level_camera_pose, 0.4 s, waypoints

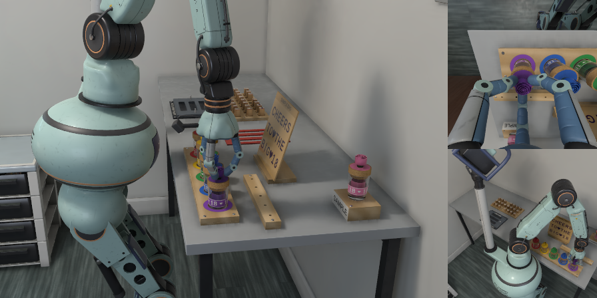R -10 486 1089, 0 100 0, 36 0 93, 21, tips 0 -17 146, 16 10 145, -17 10 146. Base. Camera 594, 0 37 93, 100 -1 0
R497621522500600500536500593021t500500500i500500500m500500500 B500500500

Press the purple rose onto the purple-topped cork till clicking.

R497621522500600500536500593029t500497500i504501500m496502500
